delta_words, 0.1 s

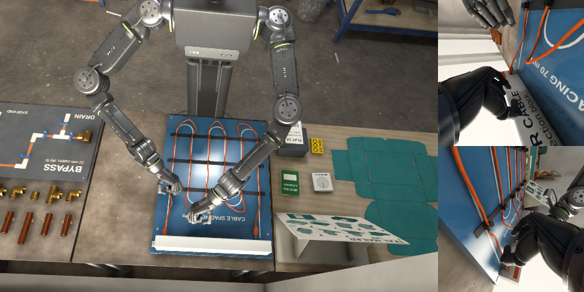R -92 1075 339, -3 70 -72, 100 0 -4, 14, tips 14 21 91, 14 58 92, 6 37 62, -8 33 55, -18 33 50. L 19 1051 229, -2 70 -71, 100 0 -3, 13, tips 14 -21 91, 15 -57 91, 5 -37 62, -8 -34 55, -18 -33 50. Base. Camera 1137, 8 89 46, 100 -9 0

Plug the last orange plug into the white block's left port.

R left 2 up 35 near 14 tipaway 0 open 1t500500500i500500500m500500499r499500500l501500500 L right 35 up 15 away 2 close 1t499500500i500500500m500500500r500500500l500500500 B500500500
